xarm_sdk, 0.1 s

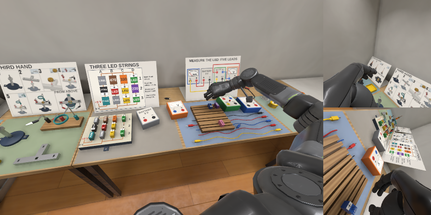R 479 -568 113, 46 -13 -88, 29 96 1, 26, tips 14 26 124, 23 67 125, 6 67 125, -10 40 66, -21 40 59. L 434 367 441, 77 -22 -60, -50 -79 -35, 96, tips 15 12 123, 21 -106 124, 4 -106 125, -13 -107 122, -28 -104 102. Base. Head -25 40. Camera 98 -37 561, 65 -33 -69, -43 -90 3
right.set_servo_cartesian([478.9, -567.8, 113.4, 179.3, 28.7, 162.6])
right.set_gripper_position(228)
right.move_thumb(14.4, 26.2, 123.9)
right.move_index(23.5, 66.7, 125.1)
right.move_middle(5.9, 67.2, 124.8)
right.move_ring(-9.5, 40.4, 65.8)
right.move_little(-21.0, 39.5, 59.4)
left.set_servo_cartesian([433.8, 367.4, 441.3, -149.9, -46.2, -55.1])
left.set_gripper_position(850)
left.move_thumb(15.0, 12.0, 123.1)
left.move_index(21.1, -105.6, 124.2)
left.move_middle(4.0, -106.2, 125.3)
left.move_ring(-12.6, -106.9, 121.5)
left.move_little(-28.2, -104.4, 102.2)
base.move(0.0, 0.0, 0.0)
head.move(-25.5, 40.0)

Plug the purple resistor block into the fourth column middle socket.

right.set_servo_cartesian([466.7, -619.8, 105.4, 180.0, 29.0, 163.0])
right.set_gripper_position(229)
right.move_thumb(14.6, 26.2, 123.9)
right.move_index(23.9, 67.4, 125.1)
right.move_middle(6.2, 67.7, 124.8)
right.move_ring(-9.6, 40.5, 65.6)
right.move_little(-20.8, 39.5, 59.4)
left.set_servo_cartesian([433.8, 367.1, 441.4, -150.0, -46.2, -55.0])
head.move(-25.3, 40.0)
